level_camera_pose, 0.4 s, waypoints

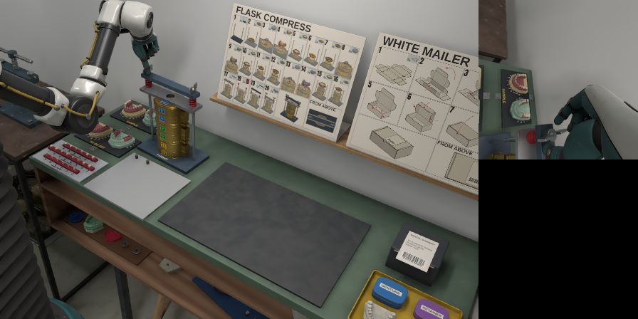R -255 648 1339, 20 98 5, -30 1 95, 17, tips 15 24 125, 15 69 126, 7 44 74, -10 41 66, -21 39 60. Base. Camera 934, 3 59 80, 100 -5 0
R436662585520598505470501595017t500500500i500500500m500500500r500500500l500500500 B500500500

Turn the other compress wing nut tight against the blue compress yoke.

R436662585521598507465500594018i500500499l500500499
